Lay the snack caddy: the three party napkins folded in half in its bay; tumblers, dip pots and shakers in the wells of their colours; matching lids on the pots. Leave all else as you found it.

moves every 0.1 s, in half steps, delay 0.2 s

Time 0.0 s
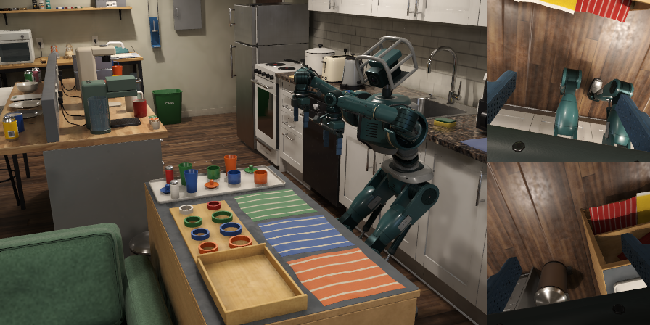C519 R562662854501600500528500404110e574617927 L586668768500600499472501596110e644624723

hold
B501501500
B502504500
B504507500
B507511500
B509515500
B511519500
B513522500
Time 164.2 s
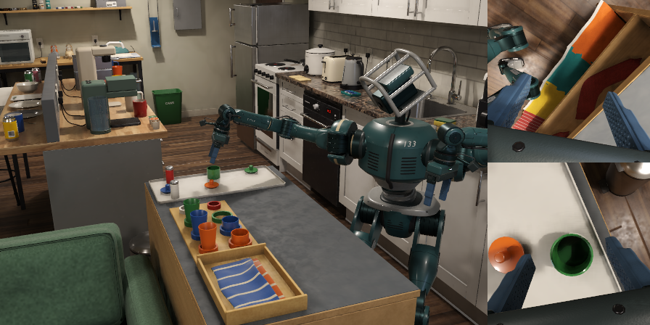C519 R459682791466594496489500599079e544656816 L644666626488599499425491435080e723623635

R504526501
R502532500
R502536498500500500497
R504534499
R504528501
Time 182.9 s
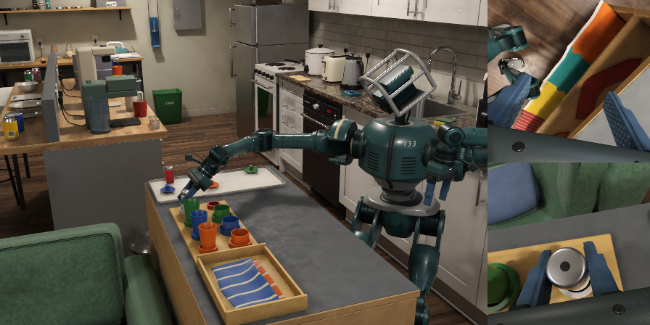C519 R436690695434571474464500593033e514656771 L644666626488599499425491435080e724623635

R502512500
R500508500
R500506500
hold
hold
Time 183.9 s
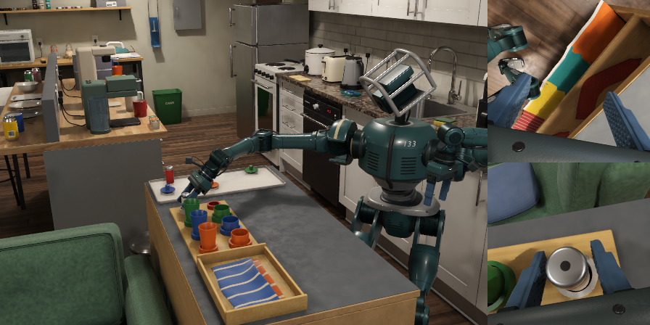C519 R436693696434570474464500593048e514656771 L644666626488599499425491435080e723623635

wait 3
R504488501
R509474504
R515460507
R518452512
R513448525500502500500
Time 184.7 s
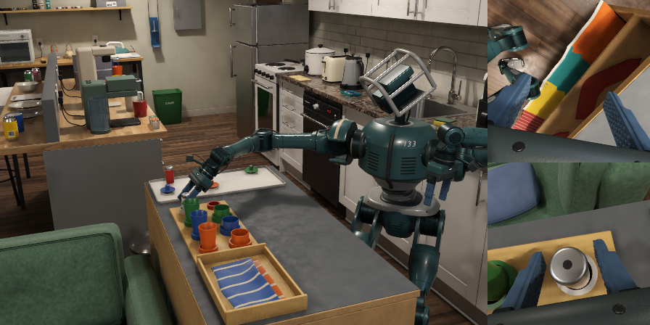C519 R437691696434570474464500593053e514656772 L644666626488599499425491435080e723623635

R506452542500504500500
R494466560500506498500
R483484576500510498503
R474494587500510500500
R472496588500510500500
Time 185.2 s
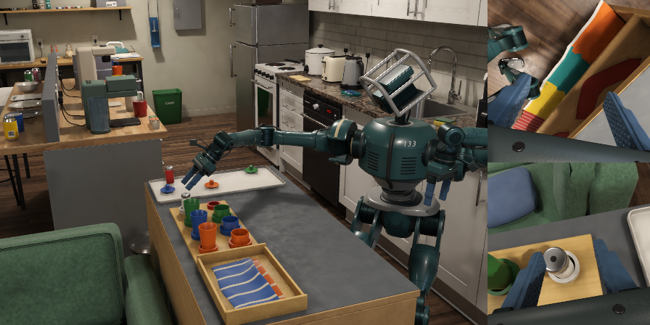C519 R439677705433570476466500594053e516653779 L644666626488599499425491435080e723623635

R472496588500512500500
R472496588500512500500
R472496588500510500500
R472498590500510500500e514502529
R470502588500510500500e513504525
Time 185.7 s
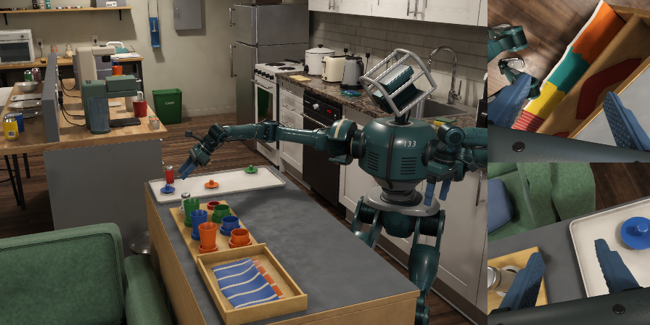C519 R433676727431570482475500597056e521651790 L644666626488599499425491435080e724623635

R468504587500512500500e511502518
R466506585500512500500
R466508585502512500500
R466508585502510500500
R469506583500510500500
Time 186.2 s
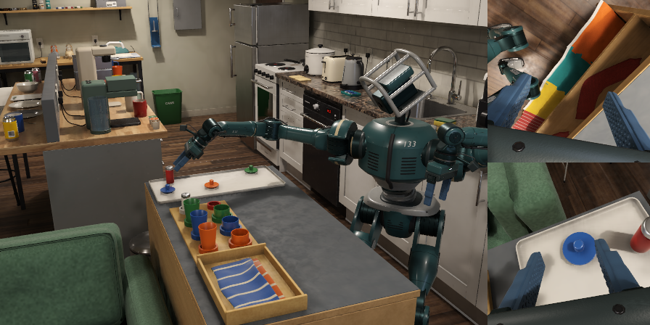C519 R424676753430571490486500599056e525651796 L644666626488599499425490435080e723623635

R473506574500510500500
R476504560500508500500
R483504545500506500500
R488502530502506502500
R493500515
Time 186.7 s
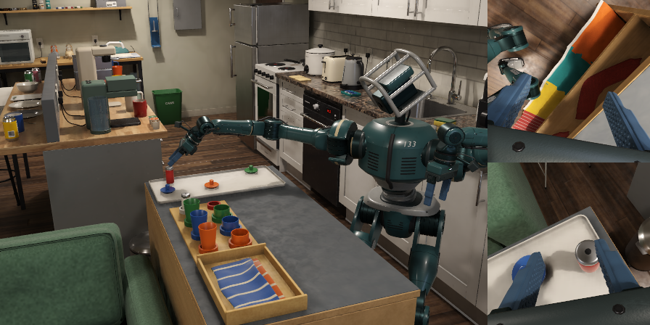C519 R416678773430571496495500600056e525651796 L644666626488599499425491435080e723623635

R497500504500500500500
hold
hold
R498506500
R496514499
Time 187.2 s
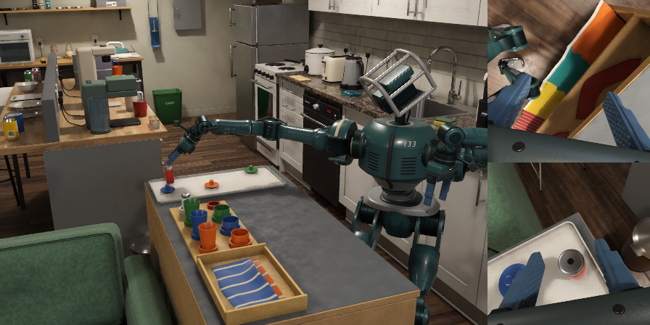C519 R414678778429570498497500600056e525651796 L644666626488599499425491435080e723623635

R492524498
R490530498500500500497
R488536498
R488542498
R488540498
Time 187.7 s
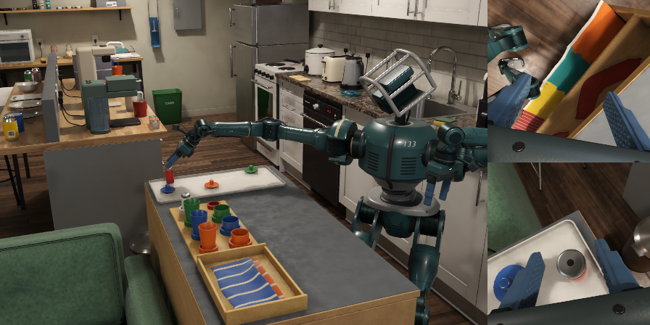C519 R412683778429571498497500600055e524651795 L644666626488599499425491435080e723623635

R490532500
R494524501
R496516499
R498508500
R500502500
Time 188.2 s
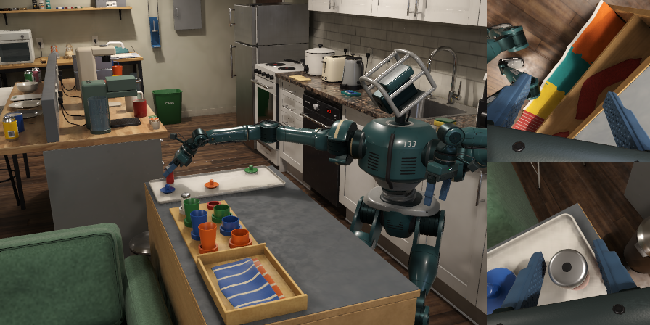C519 R409693778429571498497500600053e522652791 L644666626488599499425491435080e723623635

hold
hold
R500500500500500500494
hold
hold
R500500500500500500494
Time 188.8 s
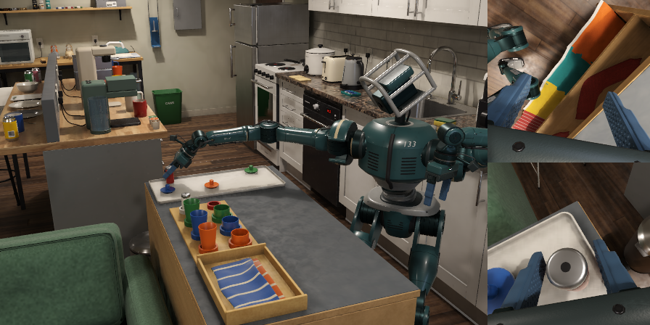C519 R409694778429571498497500600053e522652791 L644666626488599499425491435080e723623635

hold
R500500500500500500494
hold
R500500500500500500494
hold
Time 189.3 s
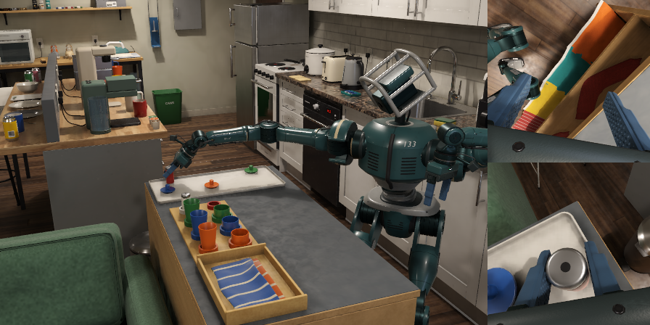C519 R409694778429571498497500600035e522652791 L644666626488599499425491435080e723623635

hold
hold
R500500500500500500494
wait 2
R500492500
R502482498
R502470498
R504464499
R507460493
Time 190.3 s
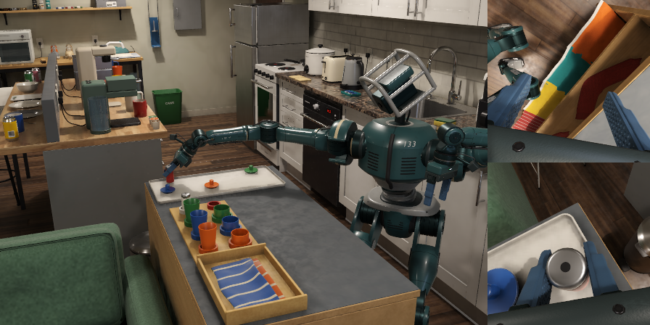C519 R409692778429571498497500600033e522652791 L644666626488599499425491435080e723623635

R513460484
R522472472500496500500
R530486463500494500500
R535494458500492500500e516504524 Le500498500
R536498454500492500500
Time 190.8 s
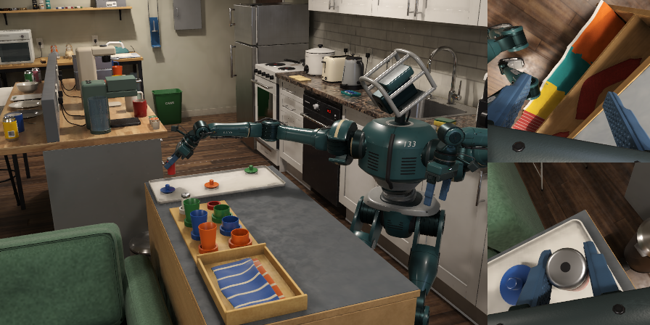C519 R413682774429571497496500600033e523651794 L644666626488599499425491435080e723623635

R536498452500492500500
R538500453500492500500
R538498453498492500500
R538498455500494498500
R538498453500494498500
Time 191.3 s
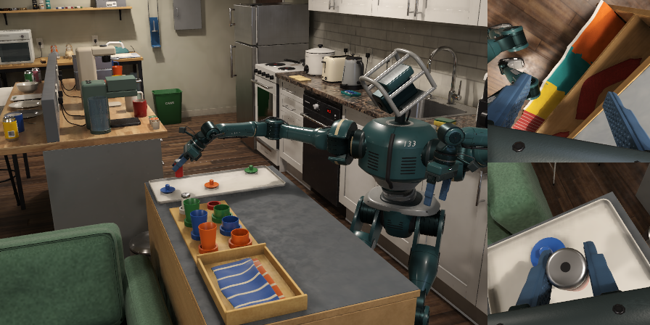C519 R423681761429570492489500599033e527651800 L644666626488599499425491435080e723623635

R538498453500492500500
R538498453500492500500
R536498452498492500500
R535500450500492500500
R535502450500494500500
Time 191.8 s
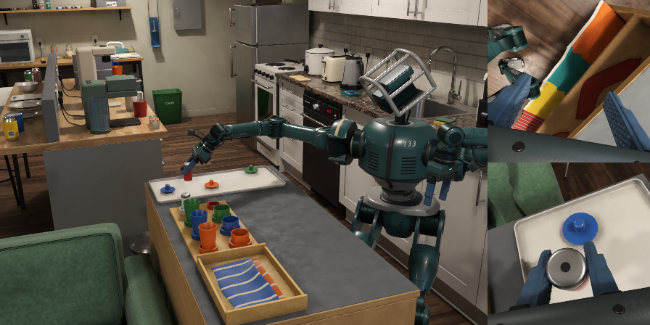C519 R432681750430570488483499599033e529651802 L644666626488599499425491435080e724623635

R533502448500494500500
R531502449500492500500
R531502449500492498500
R531502449500492498500
R531502447500492500500
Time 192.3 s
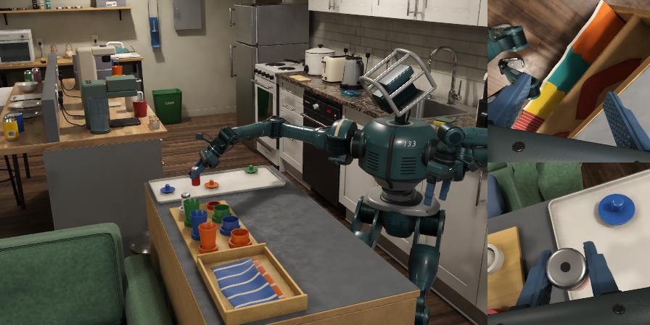C519 R443681735431570483476500597033e528650801 L644666626488599499425491435080e724623635

R533502448500494500500
R533504448498494500500
R531504449500492500500
R528502453500492500500
R527502457500494500500
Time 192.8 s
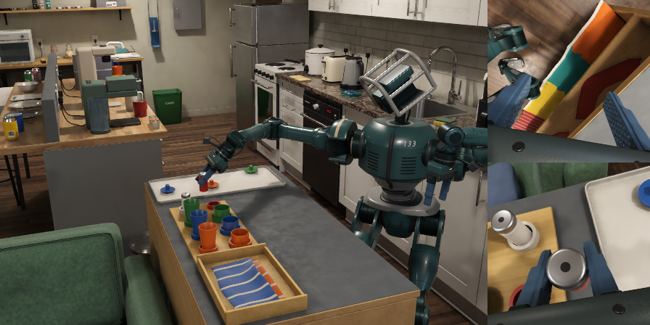C519 R451682720432570478470500595033e525651796 L644666626488599499425491435080e723623635

R524504462500496500500
R521506466500496500500
R518508471
R513510476500498500500
R509512484500498500500
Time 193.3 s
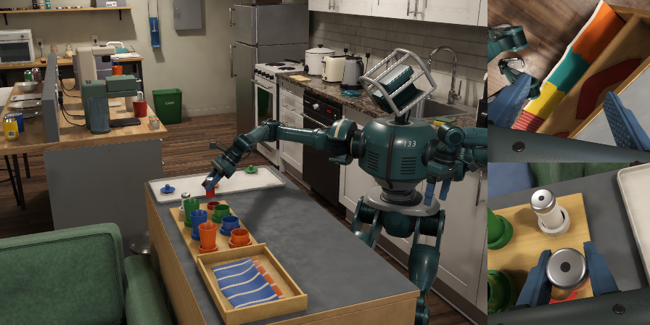C519 R458683710433570475465500594033e522651792 L644666626488599499425491435080e724623635

R509512487
R506510489
R504508493
hold
hold
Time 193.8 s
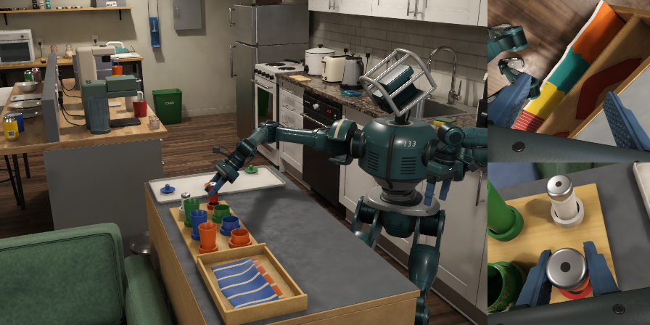C519 R461686704434570474463500593033e521652789 L644666626488599499425491435080e724623635

hold
hold
hold
R500498500
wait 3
R500502500
R500504500
R500508500
R500510500
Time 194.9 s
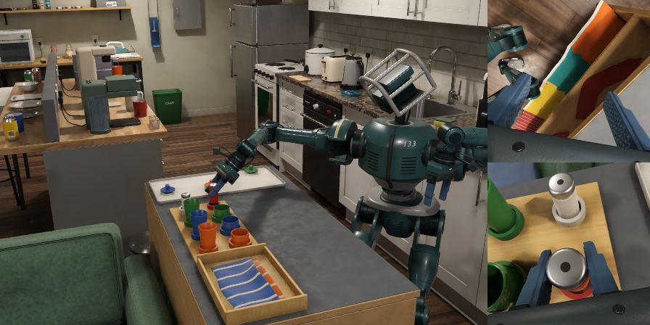C519 R461687704434570474463500593033e520652789 L644666626488599499425491435080e724623635

R500510500
R500510500
R502512502
R502512500
R500510500
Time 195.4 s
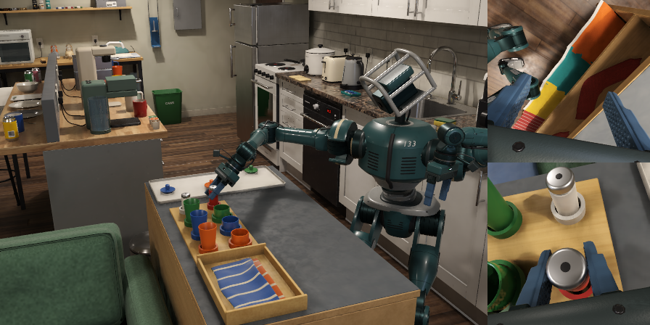C519 R461689704434570474463500593033e520652789 L644666626488599499425491435080e724623635

R500510500
R500508500
R500504500
R500502500
hold
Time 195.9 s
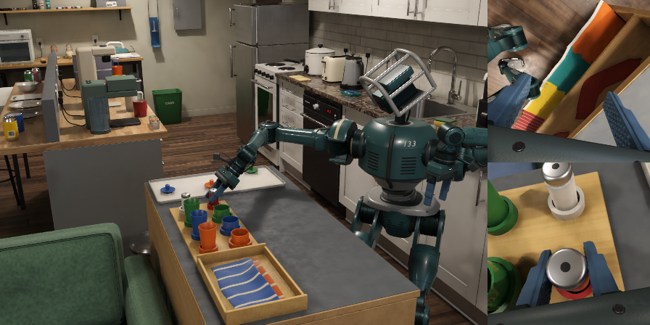C519 R461692704434570474463500593033e521652789 L644666626488599499425491435080e724623635

hold
R500500500500500500520
R500498500
hold
hold
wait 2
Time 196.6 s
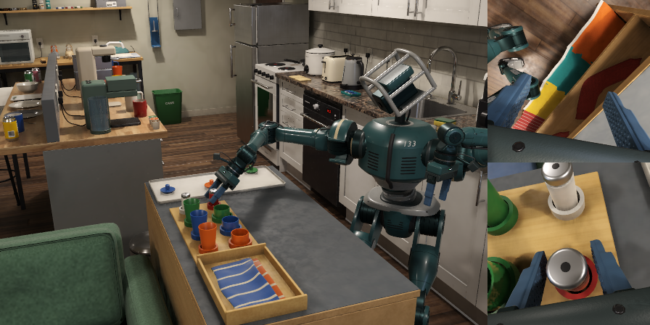C519 R461692704434570474463500593052e520652789 L644666626488599499425491435080e724623635

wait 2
R504490503
R509476504
R515462505
R519454508
R519450518501500496500
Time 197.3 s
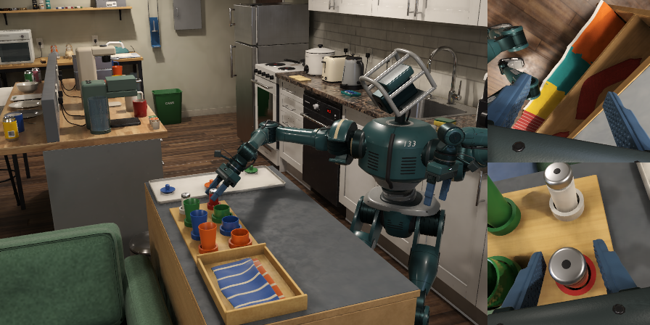C519 R462689705434570474463500593053e521652790 L644666626488599499425491435080e724623635

R516452532504502493500e509500518
R508470553504502489500e515502527
R498490571506502483497e523500537
R492500582506504481497e525500538
R491504584508504481500
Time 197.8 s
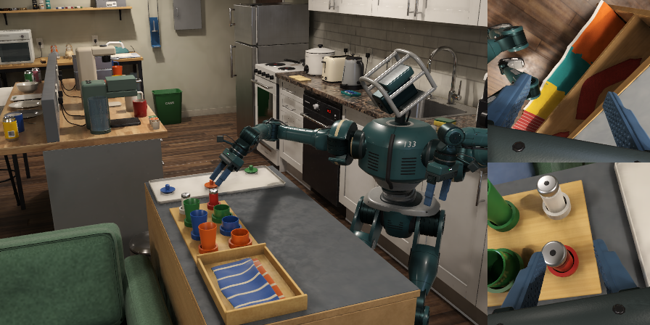C519 R466678714438575477464500593053e524651794 L644666626488599499425491435080e723623635

R491508584508504481500
R489510584506504481500
R487516583506504481500
R486520581506504483496
R484524578507504485500
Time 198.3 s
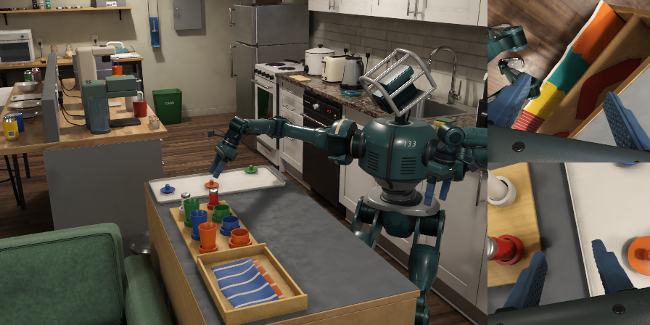C519 R464680737453586484468500595050e531651804 L644666626488599499425491435080e724623635

R485526576507504487500e517504518
R487524567504504489500e510506510
R489518555502502490500
R492514541504502493500
R494510529503502495497
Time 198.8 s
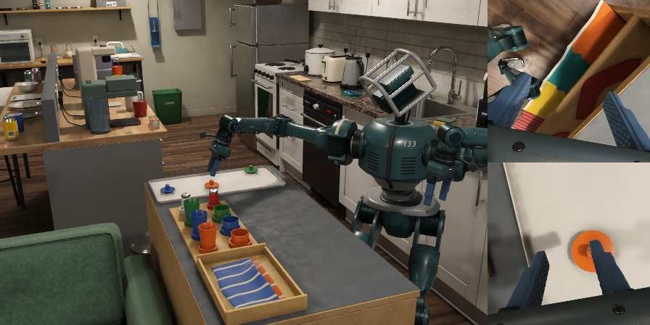C519 R460685756463592489471500596046e536651809 L644666626488599499425491435080e724623635

R497506516
R499502506500500500500
hold
hold
hold
